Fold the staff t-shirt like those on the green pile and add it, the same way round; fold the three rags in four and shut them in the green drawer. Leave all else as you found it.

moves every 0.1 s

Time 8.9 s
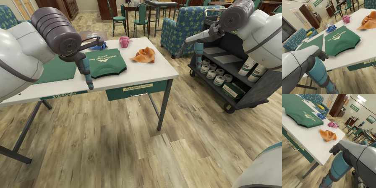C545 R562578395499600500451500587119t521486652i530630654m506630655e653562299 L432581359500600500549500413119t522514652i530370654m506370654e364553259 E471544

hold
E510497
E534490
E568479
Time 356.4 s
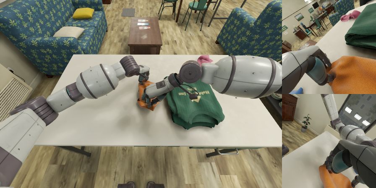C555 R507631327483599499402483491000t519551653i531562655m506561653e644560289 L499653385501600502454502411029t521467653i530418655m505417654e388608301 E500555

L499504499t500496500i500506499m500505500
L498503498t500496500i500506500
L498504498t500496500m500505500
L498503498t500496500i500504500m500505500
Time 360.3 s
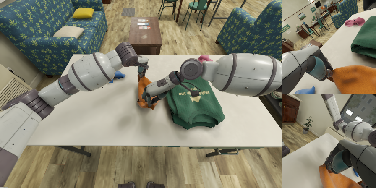C555 R508628327481598497403481486000t519551653i531562655m506561653e644560289 L497634386501600502458502409000t521453653i530437655m506439654e387601305 E500555

R502481505499491503500 L504471521499492501500
R502480504499491503500 L505471519499492501500
R502478504499490503500 L505469518500492500500
R501477503499490503500e496496507 L506469517500493500500
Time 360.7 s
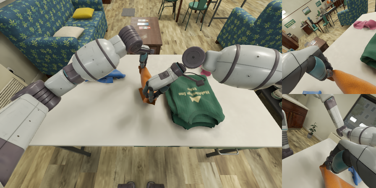C555 R508619329477597493407476473000t518551653i531562655m506562653e643560290 L499621394501600500469500405000t521453653i530437655m506439654e394596313 E500555

R501475503499490503500e495495508 L506469515497492501500e519481520
R501474503498489503500e493496510 L508467514495492502500e522477522
R500472503498488504500e491496511 L509466513495492502500e524477521
R500471503498488504500 L510468512494492501500e525479519
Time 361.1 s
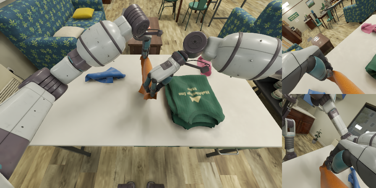C555 R508607330473595487414470459000t518551653i531561654m506562653e640559294 L502608400499600494481494402000t521453653i530437655m506439654e403588321 E500555

R500472502498490503500 L510470509495493501500e523479517
R500476501498491502500 L508475507496494502500
R500481501498493501500 L506481504497496501500
R500487501499495501500 L505486503498497501500
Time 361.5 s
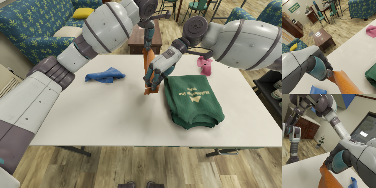C555 R509597330472594482421466448000t518551653i531561654m506562653e637557298 L506597403499599487489487401000t521453653i530437655m506439654e412580327 E500555

R500493500 L502493502
hold
L500500500500500500500
hold
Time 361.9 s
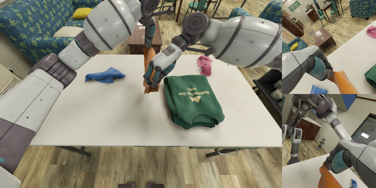C555 R509595330471594481423466447000t518551653i531561654m506562653e636557298 L506595403498599486491486401000t521453653i530437655m506439654e413579328 E500555

hold
hold
hold
hold
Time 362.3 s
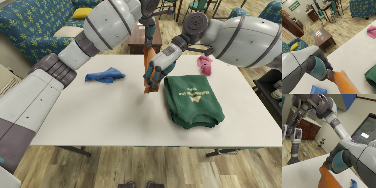C555 R509595330471594481423466447000t518551653i531561654m506562653e636557298 L506595403498599486491486401000t521453653i530437655m506439654e413579328 E500555

hold
hold
hold
hold
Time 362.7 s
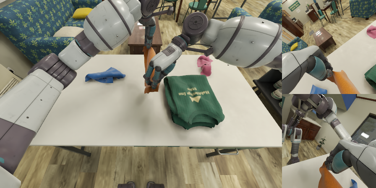C555 R509595330471594481423466447000t518551653i531561654m506562653e636557298 L506595403498599486491486401000t521453653i530437655m506439654e413579328 E500555

hold
R499508500500501499500 L500507499500501499500
R499516499500502499500 L500515498501502499500
R498525498501503498500e501506498 L499525497502503500500
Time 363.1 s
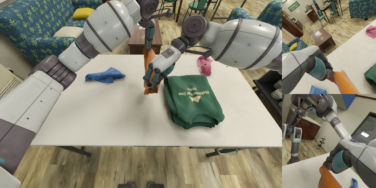C555 R508598330472594481422466448000t518551653i531561654m506562653e636558298 L506598403499599487489487401000t521453653i530437655m506439654e412581327 E500555

R497529497501504497500e501505498 L498529496503504499500
R493531496502504496500e499506500 L495531495502505499500
R488530496503504496500e496506503 L491530496501505500500
R483528496503505496500e492505507 L486528497501505500500
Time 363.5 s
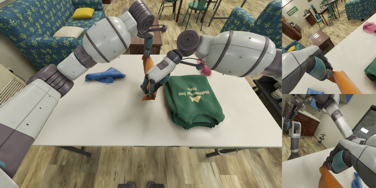C555 R505611329476596485417472452000t518551653i531561654m506562653e636560298 L504610401498599490483490402000t521453653i530437655m506439654e407588323 E500555

R481526497503505496500 L481528497500504499500
R479523497503504496500 L478525497500504499500
R478523496502504495500 L477525497501504500500
R477523497502505496500 L478524497501504500500e477507485
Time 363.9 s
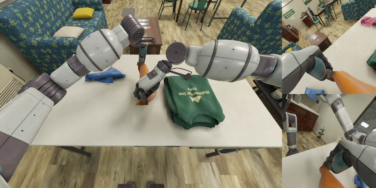C555 R497622328482598490412480457000t518551653i531561654m506562653e630563303 L495622400498600491476491403000t521453653i530437655m506439654e398593316 E500555

R478524497503504496500 L479525497500505499500
R479524497503504497500e484503513 L479525497500505499500
R479525497502504497500e483505513 L479526496500504500500
R479525497501503497500e482507513 L479525497500504500500
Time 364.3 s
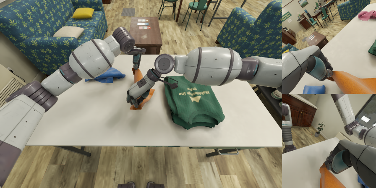C555 R488633327487599494409486462000t518551653i531561655m506562653e623565309 L486632398498600492470491405000t521453653i530437655m506439654e389597310 E500555

R479524497501503497500e481507513 L479525497500505500500
R480521498502503498500e483506511 L480522497500504500500
R483518498502503498500 L482519497500503500500
R487514498 L488514498500503499500
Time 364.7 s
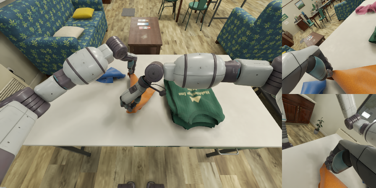C555 R479642326491600496407490465000t518551653i531561655m506562653e615568314 L478642397497600492464491407000t521453653i530437655m506439654e383599304 E500555

R491510499501501499500 L491510499
L496505499500501500500
R499501500500501500500
hold
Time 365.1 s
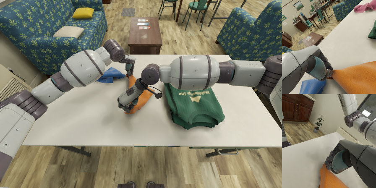C555 R477645326492600496406491466000t518551653i531561655m506562653e613569316 L476645397497600492462491408000t521453653i530437655m506439654e381600302 E500555

hold
hold
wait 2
Rt504511496i498494497m500501499
Rt503496500i499508501m500507501
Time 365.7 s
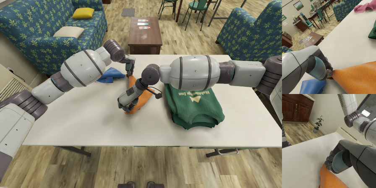C555 R477645326492600496406491467000t518551653i531562655m506562653e613569316 L476645397497600492462491408000t521453653i530437655m506439654e381600302 E500555

Rt503485500i499519500m500514501
Rt504482501i499519501m499520503
Rt502483501i499516500m499513501
Rt501492500i500507499m500508500
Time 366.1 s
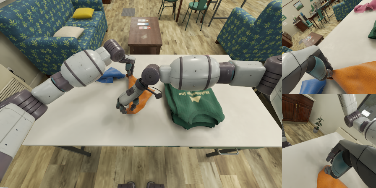C555 R477645326492600496406491467025t521535653i530581655m506581655e613569316 L476645397497600492462491408000t521453653i530437655m506439654e381600302 E500555

Ri500502499
hold
Rm500501500
hold
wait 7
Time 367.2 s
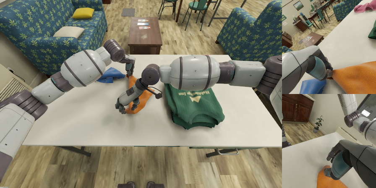C555 R477645326492600496406491467030t522532653i530583654m506583654e613569316 L476645397497600492462491408000t521453653i530437655m506439654e381600302 E500555

R501491499501503500500 L500500500500501500500
R503481499501507499500 L499500500500502500500
R505473499501511498500e511476499 L499499500500504500500
R507472499501515497500 L500499500500505501500
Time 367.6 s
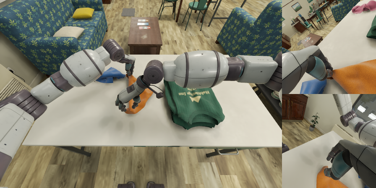C555 R479636325494600499403494478030t522532653i530583654m506583654e616564315 L475645397497600492458491409000t521453653i530437655m506439654e380599302 E500555

R508479500500517498500 L500500500500505500500
R510489501500518499500 L500501500501505500500
R511494503500519499500 L500501500501505500500
R511494505500519499500 L500499500500505499500
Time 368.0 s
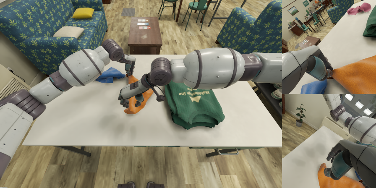C555 R483631326496600500400496506030t522532653i530583654m506583654e622559311 L475645397496600493452492413000t521453653i530437655m506439654e380599302 E500555

R511495506499518500500 L500500500500505499500
R512496508499518500500e512502489 L500500500500504500500
R512497510500519499500e511502490 L500500499500504500500
R512497511500519499500 L500500500501505500500
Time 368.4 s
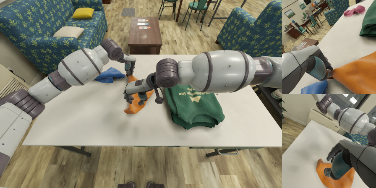C555 R488630330497600500406497533030t522532653i530583654m506583654e627560307 L475645397496600494446492416000t521453653i530438655m506439654e379598302 E500555

R512497511500519499500 L500500500501505499500
R513498512500519499500 L500501499500505499500
R512498513500518499500 L499500500500505500500
R511499513500518499500 L500500500500505500500
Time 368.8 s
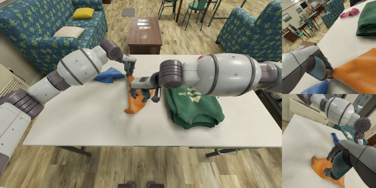C555 R494629336498600500418498558030t522532653i530583654m506583654e630563303 L475645397496600495440493420000t520453653i530438655m506439654e379598302 E500555

R511499513500519498500e501504499 L500500500501505499500
R511499512500519498500 L500500500501505499500
R510499512501518499500 L500500500500505500500
R510500511501518499500 L500500500500505500500
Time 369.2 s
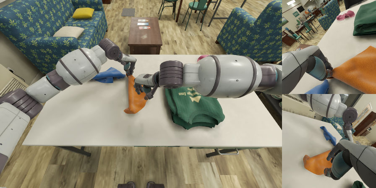C555 R498628341499600500438499578030t522532653i530583654m506583654e631565302 L475645397496600496434494425000t520453653i530438655m506439654e378597302 E500555

R510501511500519499500 L501500500500504499500
R509501510500519499500e494506504 L500500500501504499500
R508502510501518499500e493505505 L500500500501504499500
R507502511501518499500e492507505 L499500500500504499500
